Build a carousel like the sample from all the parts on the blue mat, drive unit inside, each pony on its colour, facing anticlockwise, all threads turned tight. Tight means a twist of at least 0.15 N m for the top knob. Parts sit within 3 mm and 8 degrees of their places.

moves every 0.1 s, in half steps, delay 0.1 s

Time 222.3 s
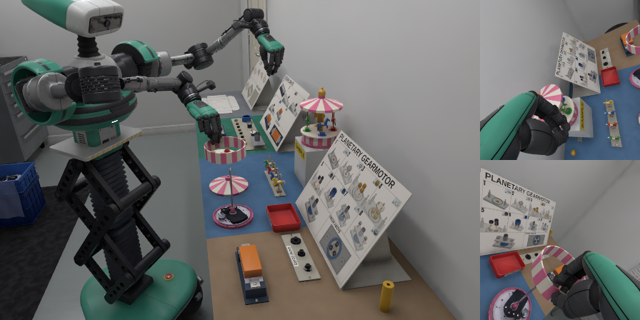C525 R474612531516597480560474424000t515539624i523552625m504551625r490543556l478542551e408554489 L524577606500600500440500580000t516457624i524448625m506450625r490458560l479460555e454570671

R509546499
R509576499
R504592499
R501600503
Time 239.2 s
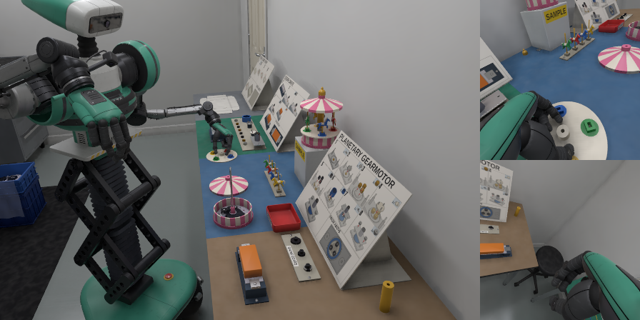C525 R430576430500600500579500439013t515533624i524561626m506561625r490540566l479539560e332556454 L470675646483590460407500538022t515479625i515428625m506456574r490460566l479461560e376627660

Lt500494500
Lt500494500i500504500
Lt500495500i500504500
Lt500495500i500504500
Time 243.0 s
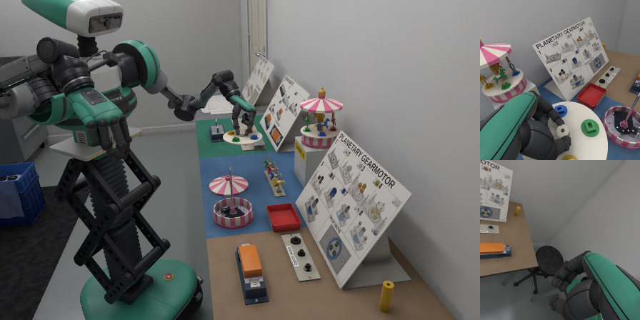C525 R430576430500600500579500439013t515533624i524561626m506561625r490540566l479539560e332556454 L497622564484590460406499535007t516467624i516436625m507455563r490458556l478458551e439623648

L522498383
L523500385498498499500
L521502404
L518502428
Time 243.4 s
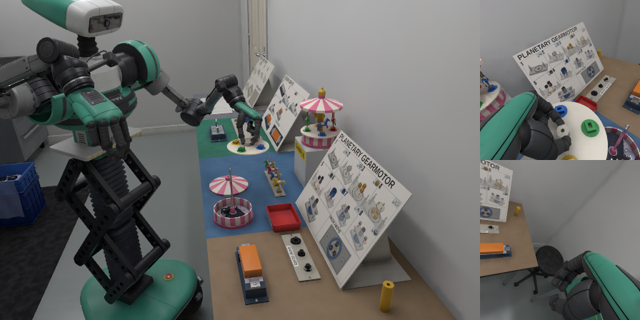C525 R430576430500600500579500439013t515533624i524561626m506561625r490540566l479539560e332556454 L501622541484590460406499533007t516467624i516436625m507455563r490458556l478458551e447622630

L511500461
L502500486
hold
hold
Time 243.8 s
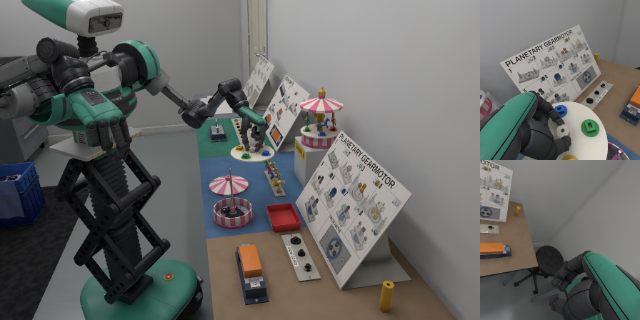C525 R430576430500600500579500439013t515533624i524561626m506561625r490540566l479539560e332556454 L503623534485590459406499533007t516467624i516436625m507455563r490458556l478458551e448621626

L482500485499500497500
L465502472
L448504460501500496500
L441504455
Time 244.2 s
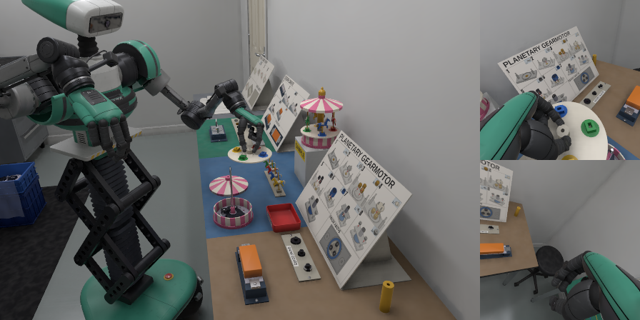C525 R430576430500600500579500439013t515533624i524561626m506561625r490540566l479539560e332556454 L499623530486590459406500533007t516467624i516436625m507455563r490458556l478458551e447623623

L435504453501500496500
L441504455
L458508467
L477512482
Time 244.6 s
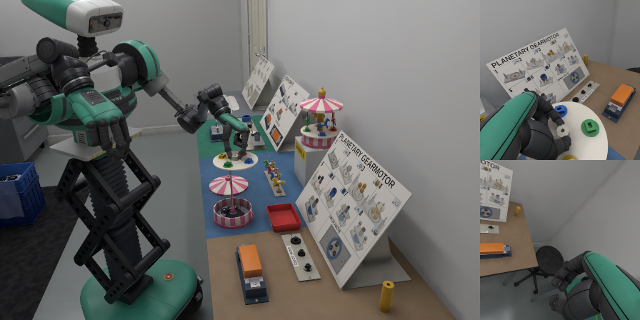C525 R430576430500600500579500439013t515533624i524561626m506561625r490540566l479539560e332556454 L486624521488591460406502533007t516467624i516436625m507455563r490458556l478458551e444625618

L489510494
L496504499
hold
hold
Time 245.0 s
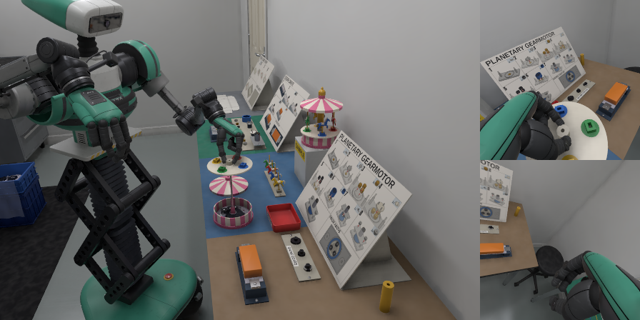C525 R430576430500600500579500439013t515533624i524561626m506561625r490540566l479539560e332556454 L484626519488591460406502533007t516467624i516436625m507455563r490458556l478458551e443625618

hold
L500502500
L500506500
L499510502
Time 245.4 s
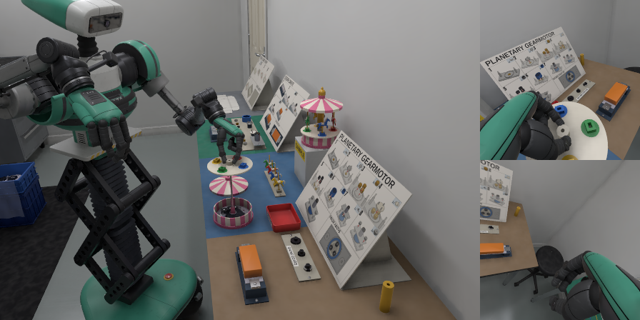C525 R430576430500600500579500439013t515533624i524561626m506561625r490540566l479539560e332556454 L484626519488591460406502533007t516467624i516436625m507455563r490458556l478458551e443626618

L499508502
L500508500
L500508500
hold
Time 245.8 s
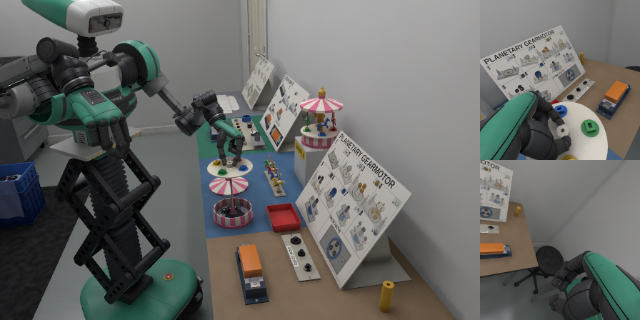C525 R430576430500600500579500439013t515533624i524561626m506561625r490540566l479539560e332556454 L484628519488591460406502533007t516467624i516436625m507455563r490458556l478458551e442626618

hold
hold
L500520500
L500542500
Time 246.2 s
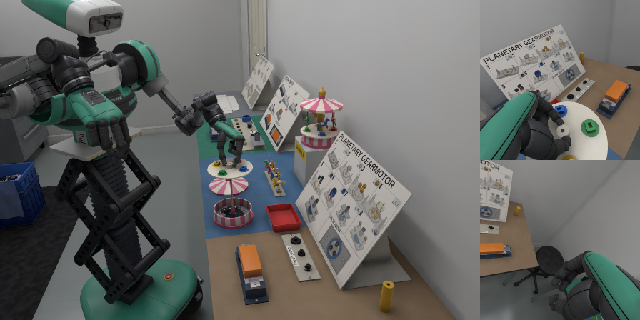C525 R430576430500600500579500439013t515533624i524561626m506561625r490540566l479539560e332556454 L484630519488591460406502533007t516467624i516436625m507455563r490458556l478458551e442627619

L500562500
L500566500
L497570501
L497570501
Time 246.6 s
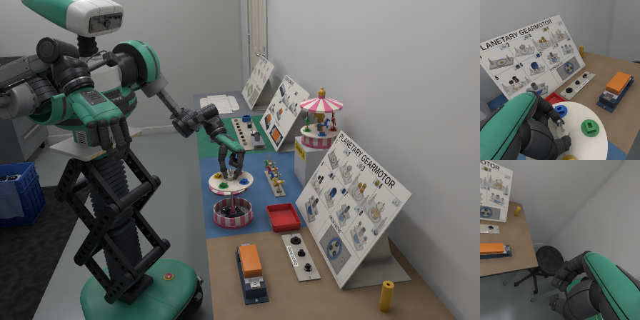C525 R430576430500600500579500439013t515533624i524561626m506561625r490540566l479539560e332556454 L484643519488591460406502533007t516467624i516436625m507455563r490458556l478458551e437630622

L498570499
L500568500501500498500
L498564499
L497556501
